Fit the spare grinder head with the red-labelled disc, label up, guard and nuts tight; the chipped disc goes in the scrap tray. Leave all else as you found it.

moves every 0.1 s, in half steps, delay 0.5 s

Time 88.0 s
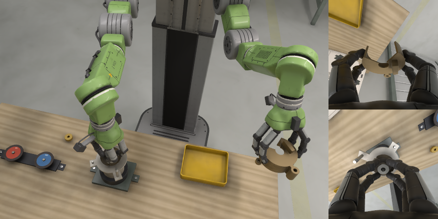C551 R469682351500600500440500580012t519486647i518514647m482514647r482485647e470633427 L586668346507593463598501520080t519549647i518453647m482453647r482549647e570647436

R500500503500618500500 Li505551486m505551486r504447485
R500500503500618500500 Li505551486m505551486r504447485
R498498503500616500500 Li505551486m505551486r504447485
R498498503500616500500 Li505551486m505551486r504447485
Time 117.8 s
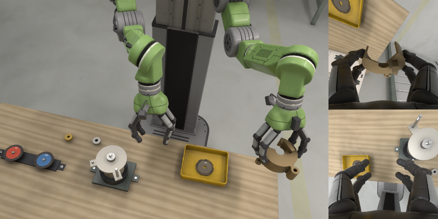C551 R491674363506593463403514518061t519461647i518538646m482538646r482461647e475646455 L586668346507593463598501520080t518549646i518453647m482453646r482549647e570645437

R380510510500512510500 Li505551486m505550486r505447485
R380512513501512508500 Li505551486m505550486r505447485
R380514513501514508500 Li505551486m505550486r505447485
R380518513500514510500 Li505551486m505550486r505447485
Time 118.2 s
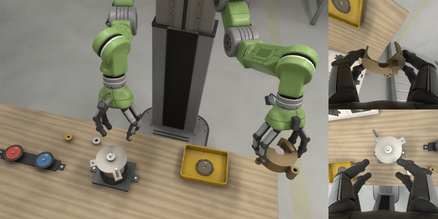C551 R465675365499593463404510527061t519461647i518538646m482538646r482461647e470645460 L586668346507593463598501520080t518549646i518453647m482453646r482549647e570646436

R383526512500512510500 Li505551486m505550486r505447485
R385530511500510510500 Li505551486m505550486r505447485
R386536512500512510500 Li505551486m505550486r505447485
R389540512499512507500 Li505551486m505550486r505447485
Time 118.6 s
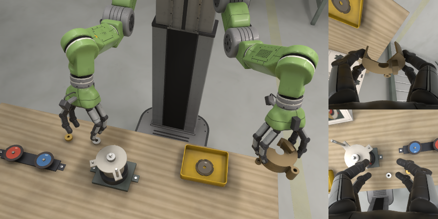C551 R442677367492593463406505534061t519461647i518538646m482538646r482461647e466646460 L586668346507593463598501520080t518549646i518453647m482453646r482549647e570645436

R393538510499512507500 Li505551486m505550486r505447485
R400536510498510509500 Li505551486m505550486r505447485
R416530510499508507500 Li505551486m505550486r505447485
R433524508499506507500 Li505551486m505550486r505447485
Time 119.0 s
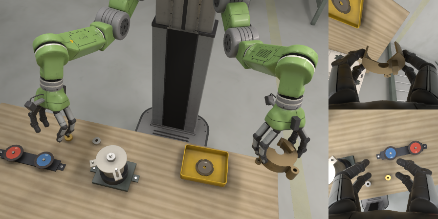C551 R417684369483592465409500542061t519461647i518538646m482538646r482461647e460647458 L586668346507593463598501520080t518549646i518453647m482453646r482549647e570645436

R455516505498506506500 Li505551486m505550486r505447485
R473510505 Li505551486m505550486r505447485
R486504504 Li505551486m505550486r505447485
R496500502 Li505551486m505550486r505447485
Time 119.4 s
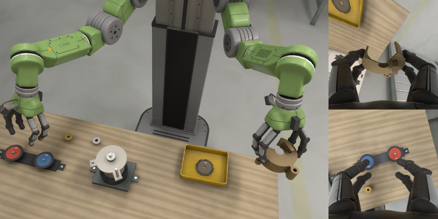C551 R394692371477591466413495548061t519461647i518538646m482538646r482461647e453649454 L586668346507593463598501520080t518549646i518453647m482453646r482549647e570645436

Li505551486m505550486r505447485
Li505551486m505550486r505447485
Li505551486m505550486r505447485
Li505551486m505550486r505447485
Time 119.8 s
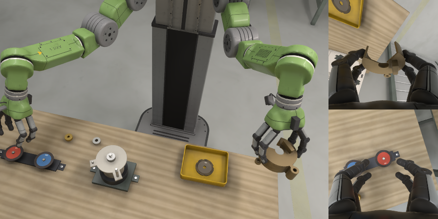C551 R388694371474590466414494550061t519461647i518538646m482538646r482461647e451650453 L586668346507593463598501520080t518549646i518453647m482453646r482549647e570645436

Li505551486m505550486r505447485
R503498502 Li505551486m505550486r505447485
Li505551486m505550486r505447485
Li505551486m505550486r505447485
Li505551486m505550486r505447485
Li505551486m505550486r505447485
R497500500504500498500 Li505551486m505550486r505447485
R494506495512500491500 Li505551486m505550486r505447485
